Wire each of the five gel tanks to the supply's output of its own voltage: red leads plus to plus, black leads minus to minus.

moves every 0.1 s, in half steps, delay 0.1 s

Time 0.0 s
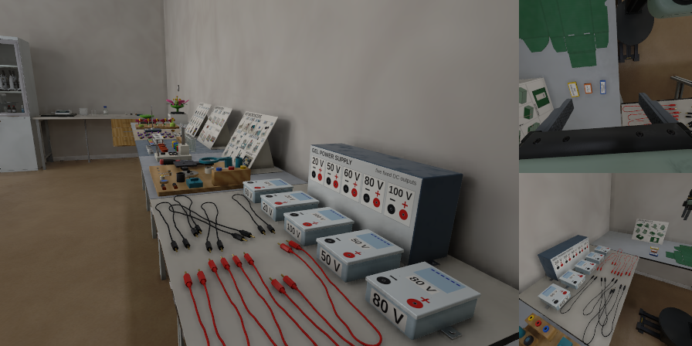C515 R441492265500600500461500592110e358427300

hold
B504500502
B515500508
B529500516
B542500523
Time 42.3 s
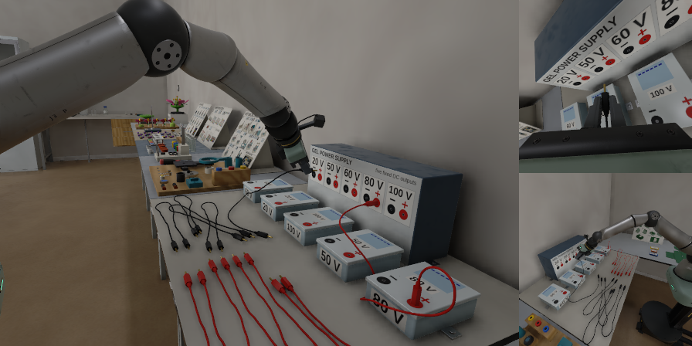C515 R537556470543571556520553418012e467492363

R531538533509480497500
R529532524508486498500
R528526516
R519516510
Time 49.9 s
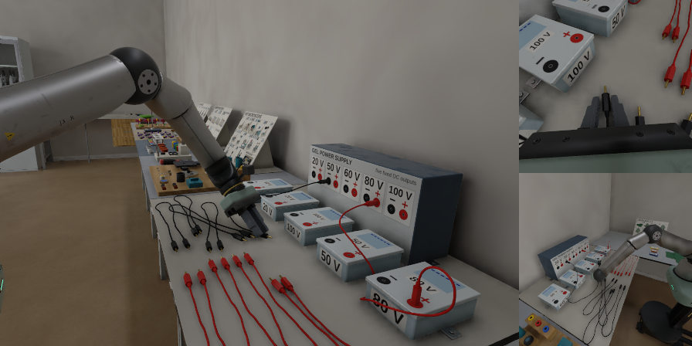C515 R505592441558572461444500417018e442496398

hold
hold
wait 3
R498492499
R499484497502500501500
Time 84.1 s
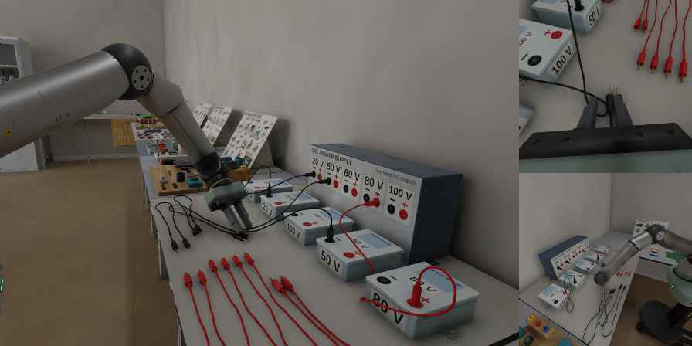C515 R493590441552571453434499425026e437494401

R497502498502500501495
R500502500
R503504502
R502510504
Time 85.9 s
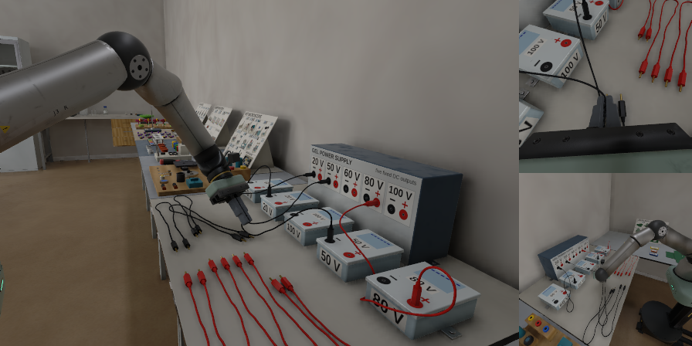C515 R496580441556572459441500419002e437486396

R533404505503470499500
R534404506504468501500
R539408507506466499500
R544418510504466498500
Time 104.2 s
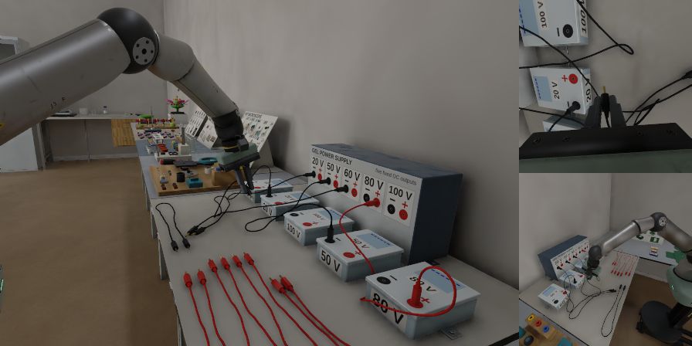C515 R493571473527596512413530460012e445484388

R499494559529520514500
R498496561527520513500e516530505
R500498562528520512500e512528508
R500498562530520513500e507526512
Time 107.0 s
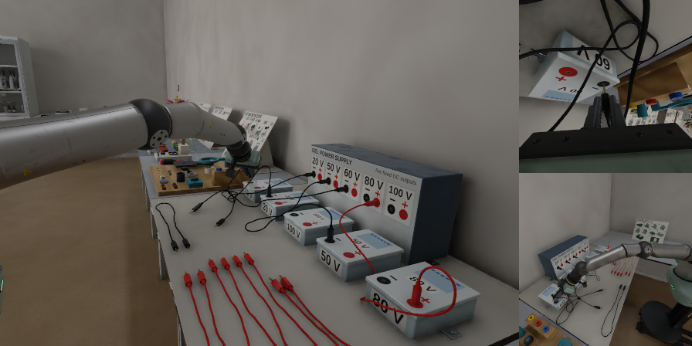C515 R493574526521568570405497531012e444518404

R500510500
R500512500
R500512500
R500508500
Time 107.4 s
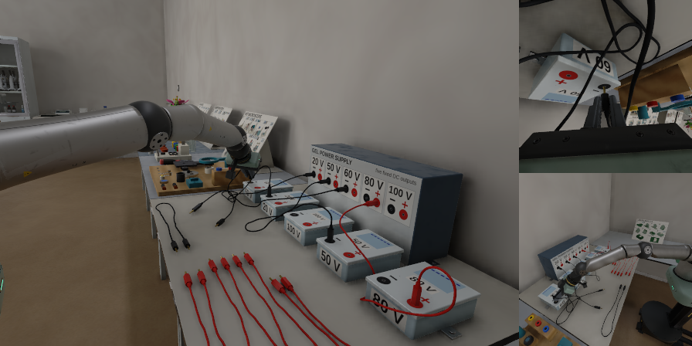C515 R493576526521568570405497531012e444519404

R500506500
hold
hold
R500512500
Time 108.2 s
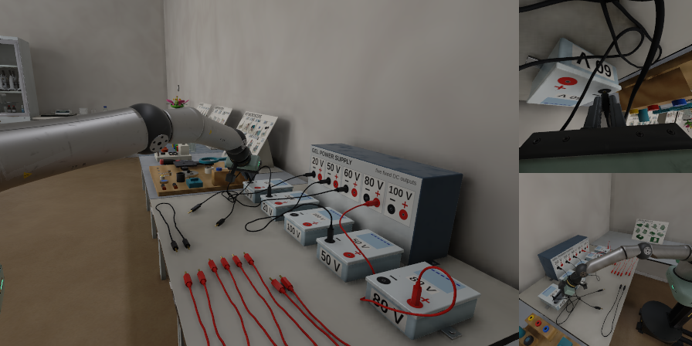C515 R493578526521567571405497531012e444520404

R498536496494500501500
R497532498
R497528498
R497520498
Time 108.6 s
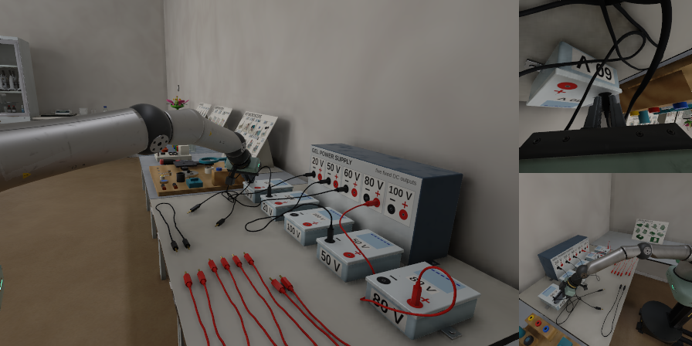C515 R493579526521567571405497531012e444520404

R498512499
R498504499
R500496500497500501500
R500494500
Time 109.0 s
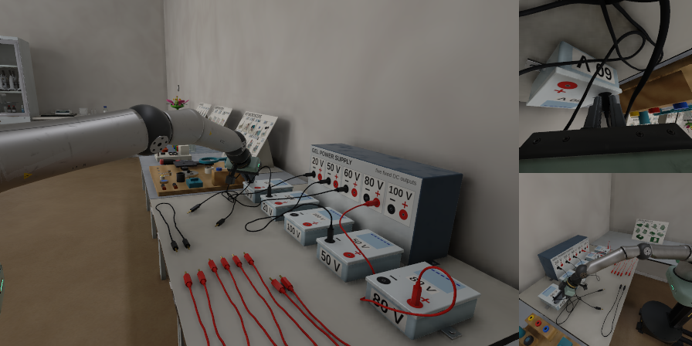C515 R493579526521568570405497531012e444521405

hold
hold
R500494500502500501510
R500494500502500501506
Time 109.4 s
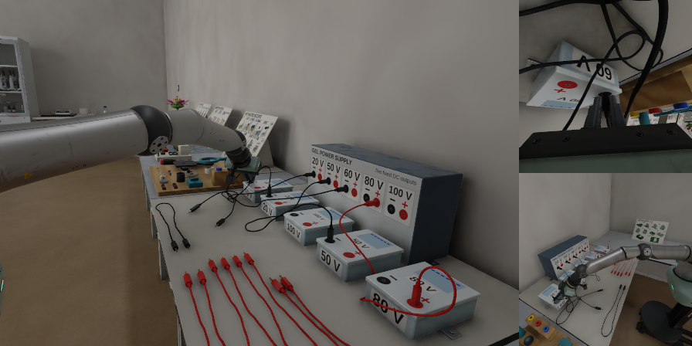C515 R493579526521569570405497531017e443521405

R501500498500500500500
hold
R498498496
R496494492
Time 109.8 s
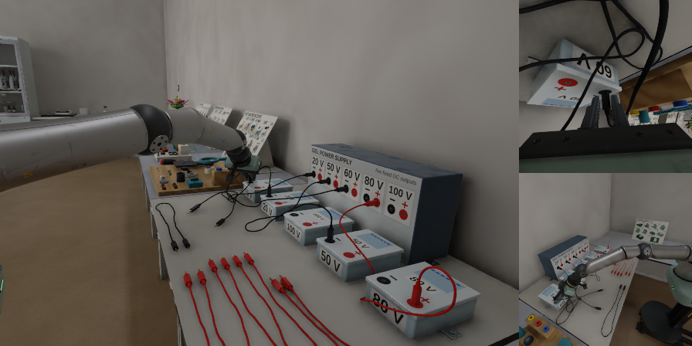C515 R493578526521568570405497531018e444520404

R498488482499502502500
R498482470499504504500
R499480454499508512500
R505484441498514518500
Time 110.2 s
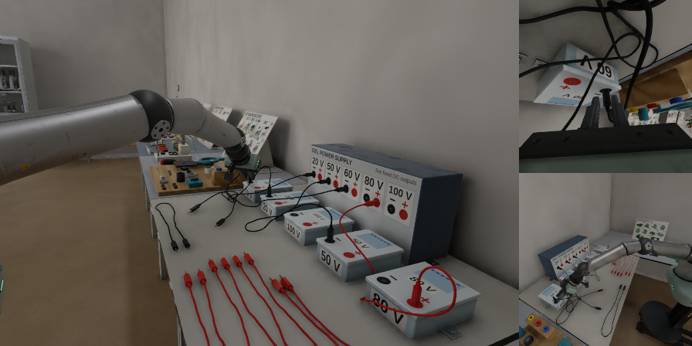C515 R493575521521569569406495533018e447508399

R509490436496518524500
R511496433496520528500
R515498431497522529500
R515498431497522529500
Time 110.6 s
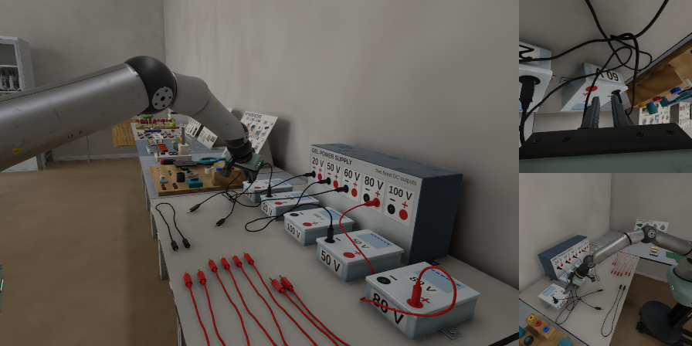C515 R495573506517574565414478547018e452496389

R514498432495522530500
R514498432495522530500
R515498431496522528500
R515498431497522529500e527480448
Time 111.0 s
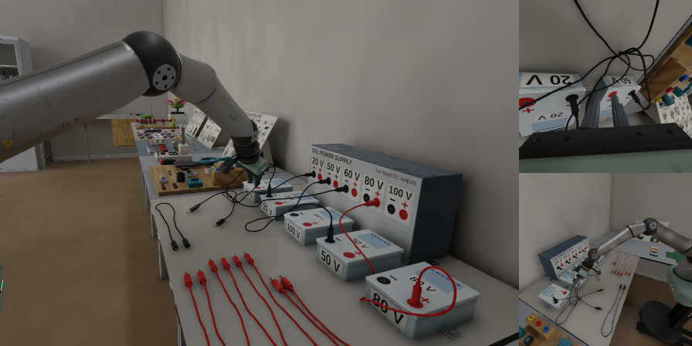C515 R498572491511579561431462561018e456489380

R515498431497522529500
R515498431496522528500
R512498431495522530500
R515498431496522531500
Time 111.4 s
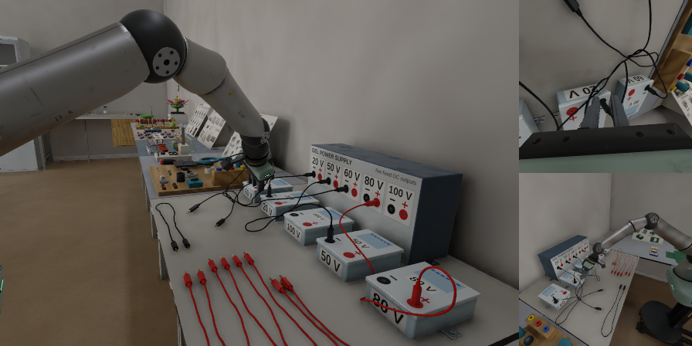C515 R501572476504582557452451573018e461485369

R516498432497522529500
R515498431497522529500
R513500430496522528500
R515498431496522528500
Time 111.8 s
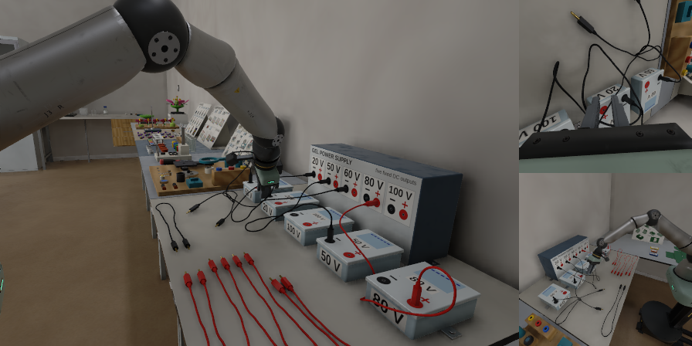C515 R504572460495583556478445580018e464482358

R514498432497522529500
R515500431497522529500
R515502431496522531500
R514504432496522531500
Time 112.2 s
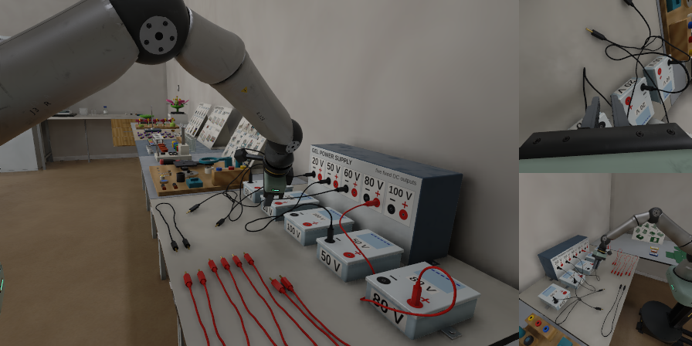C515 R508571444486582556505445583018e466481348

R514510432496522528500
R514514432496522528500
R515516433497522529500e517516456
R515516433497522529500
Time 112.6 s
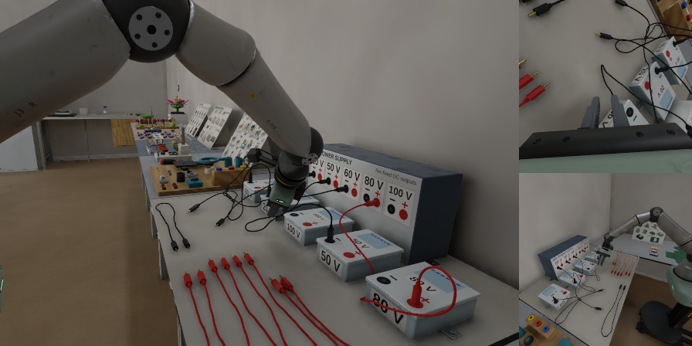C515 R510574429477579557531451581018e469483339

R515516433497522529500
R515518433496522528500
R516518432496522528500
R513516434497522529500
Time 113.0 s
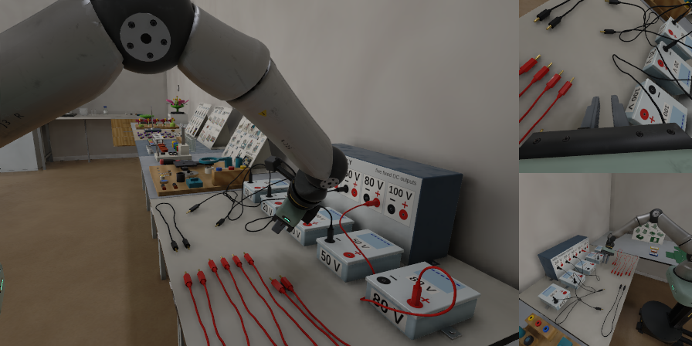C515 R514577414470575559555463575018e472486331

R514516432497522529500
R514516432497522529500
R514516432497522529500
R515518433496522528500
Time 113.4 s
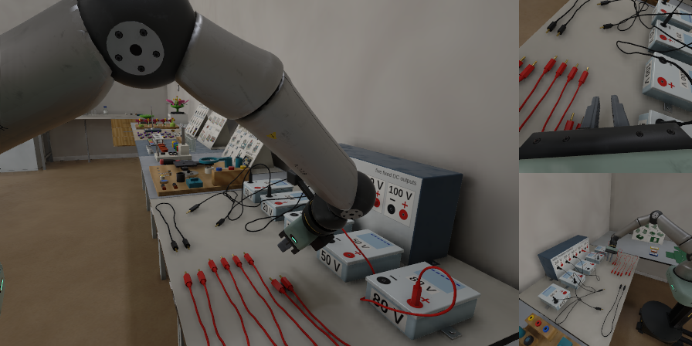C515 R517581399465569564574479564018e474490323

R515516438497520527500
R510514444498518525500
R509510458497514519500
R506506473498508511500
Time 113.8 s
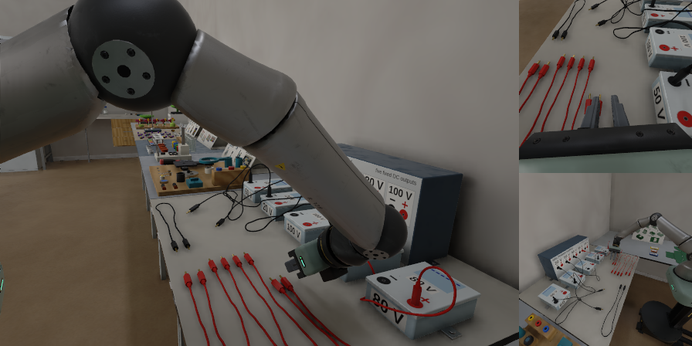C515 R520584386461563568585496552018e475494317

R504504486499504504500
R502502494501502503500
hold
hold
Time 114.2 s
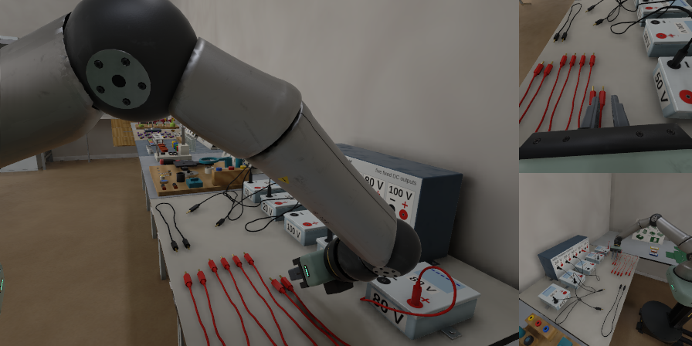C515 R520585383461561569587500549018e475495316

R496502507500502500495
R490504515500504500500e498496496
R482506527500508500500e495490497
R477510535498512499500e494486501
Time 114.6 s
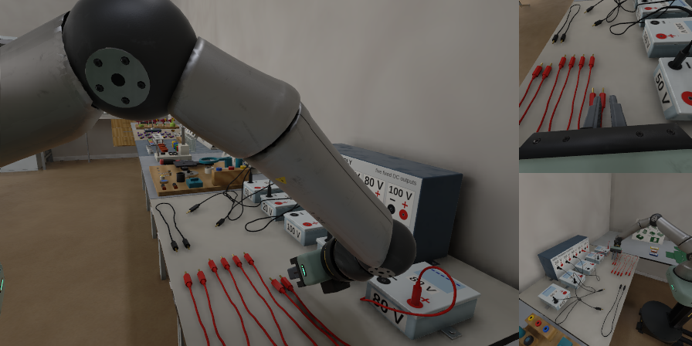C515 R519585386463561570588500547013e475494316

R474514540498512499500
R476516537500510500500
R483518525500506500500
R491520513500504500500
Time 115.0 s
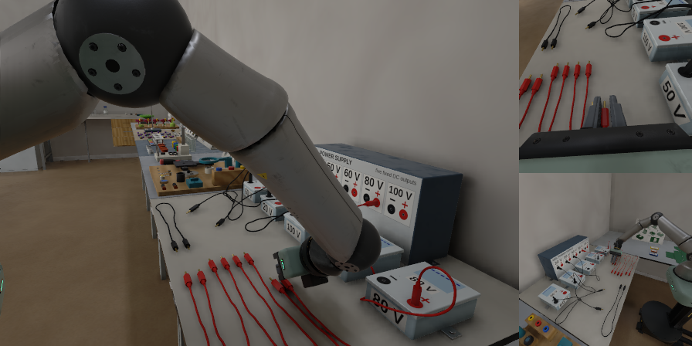C515 R514589394468562572592500540013e474492317

R496516507
R499510502
hold
R501502498
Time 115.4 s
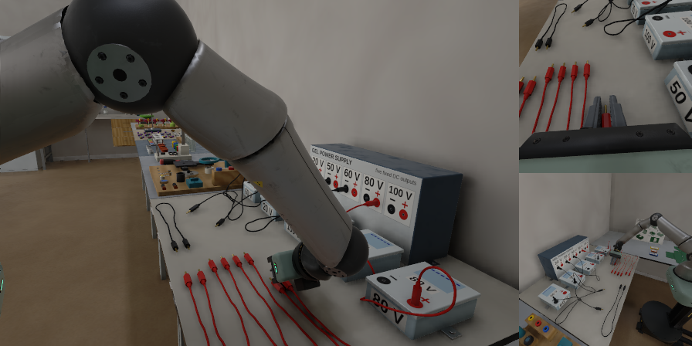C515 R513592395469562572592500539013e475494317

R500500500500500500486
R500500500
hold
hold
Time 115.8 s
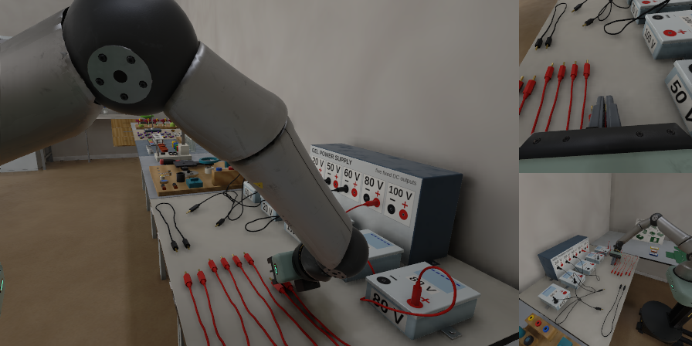C515 R513592395469562572592500539002e475494317

hold
R505500503
R511500509
R513500513
R511500512500500500510
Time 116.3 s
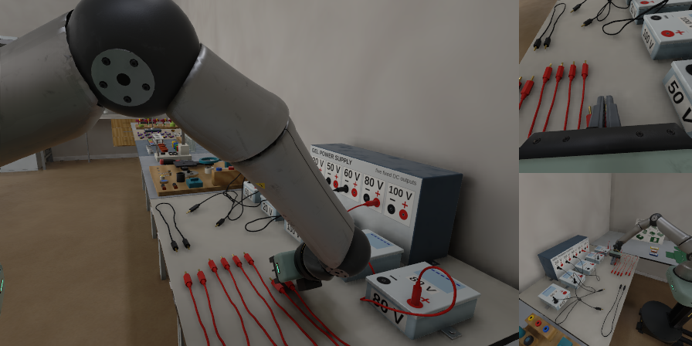C515 R514592396469562572592500539002e475495319

R507498507
hold
hold
hold
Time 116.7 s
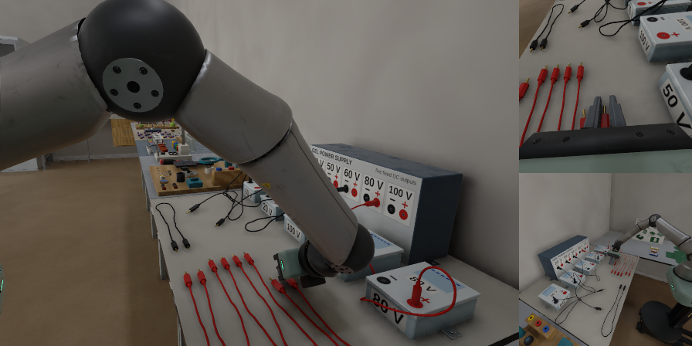C515 R516591398469562572592500539012e476495319

R501494498
R502486494500500500508
R507478483
R514476468
R518480454
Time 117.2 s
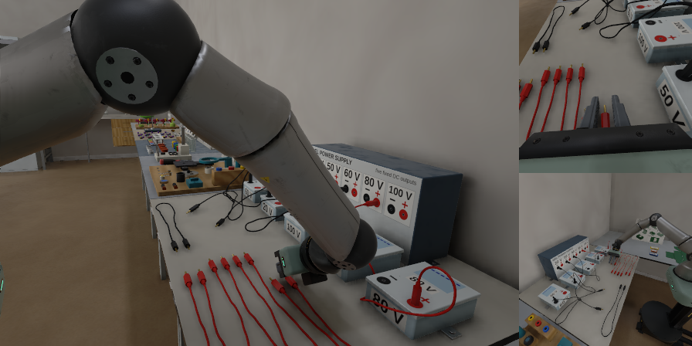C515 R517588395469562572592500539020e474493318

R520484448
R518490459
R512496474
R505498489
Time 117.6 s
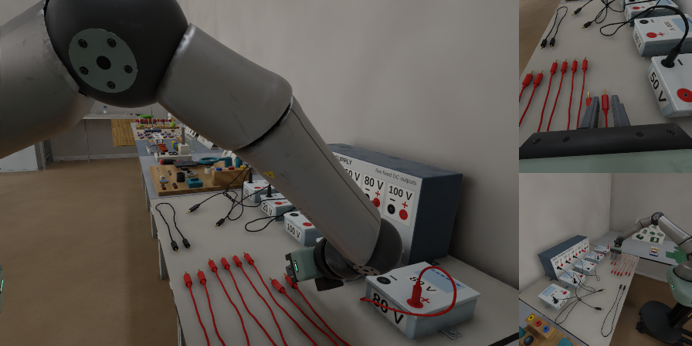C515 R521585385469562572592500539020e474492314

R501500496
hold
hold
R498504506
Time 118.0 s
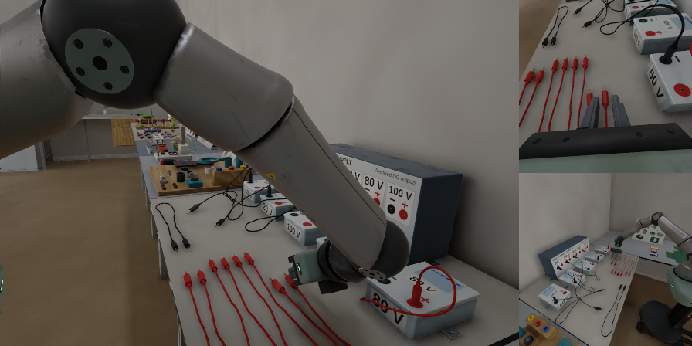C515 R521585384469562572592500539020e474492314

R494508513
R490516519500502500500
R488524521
R491526518
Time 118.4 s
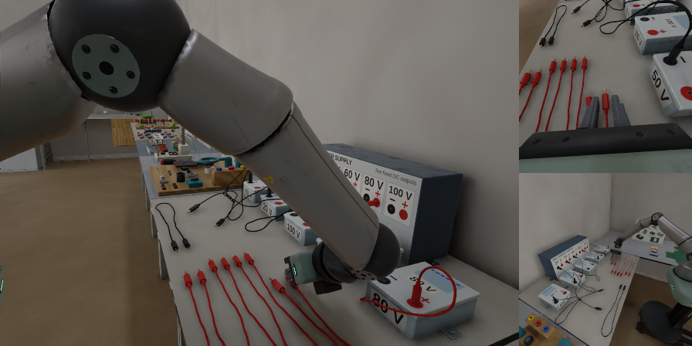C515 R519588388470562573592500538020e474494315

R495524511
R497518505
R499510502
R500504500
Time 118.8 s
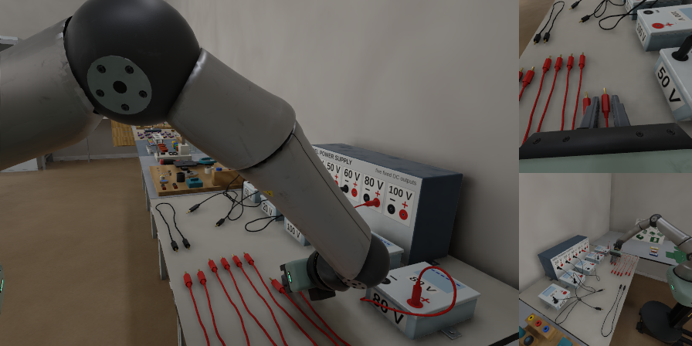C515 R518592390470562573592500538020e476496316

hold
hold
R500500500500500500479
hold
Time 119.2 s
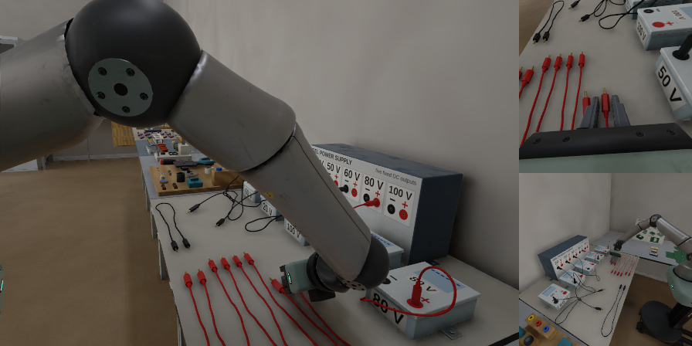C515 R518592390470562573592500538013e476496316

hold
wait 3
R500492500
R501482503502502501500
R498466513502508501500
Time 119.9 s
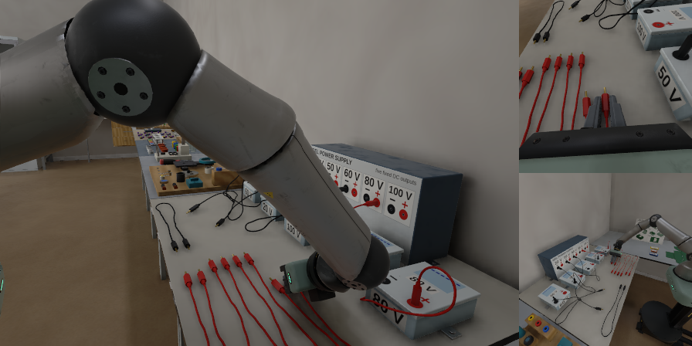C515 R518591390470562573592500538012e475495316

R496450524502512504500
R495436540503520507500
R495430554503528509500e474448500
R494426563503534509500
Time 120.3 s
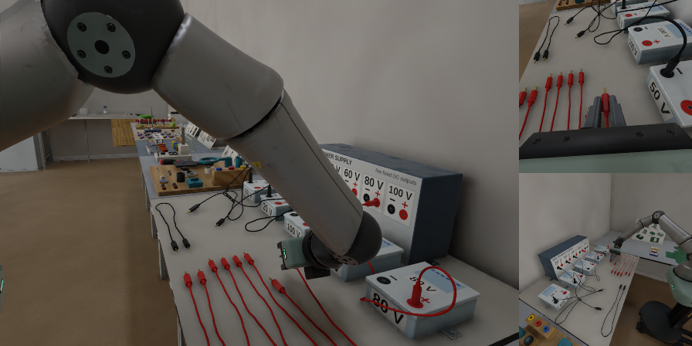C515 R518579397477559577597503526012e470485316

R495426566505536511500
R495426566505536511500
R495426566505536511500
R497430565505536511500
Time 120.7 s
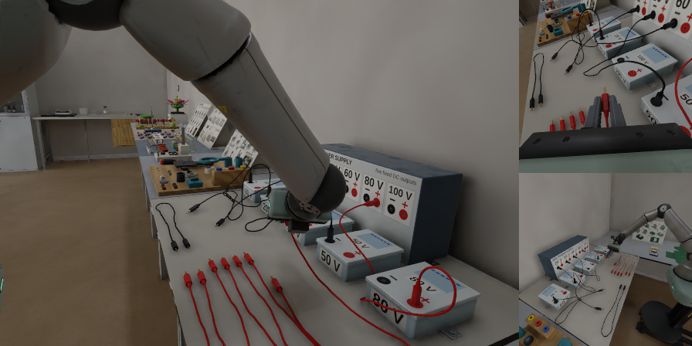C515 R517563411495556583599511499012e463473319

R501436568503536509500
R512448573503536509500
R524462576505536511500
R537478582505536511500
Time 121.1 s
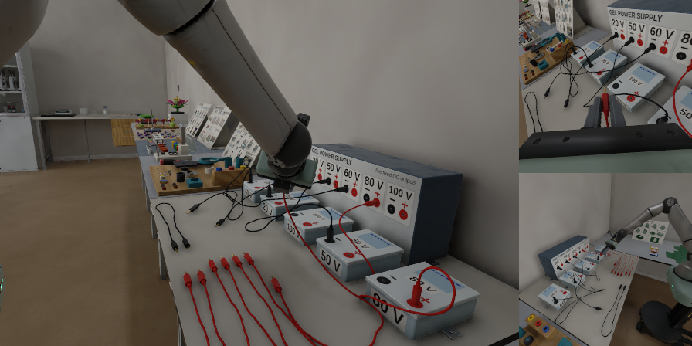C515 R518550427514553583594519473012e458467326

R545488585505536511500
R549496585505536511500
R549500585503536509500
R542508588503536509500
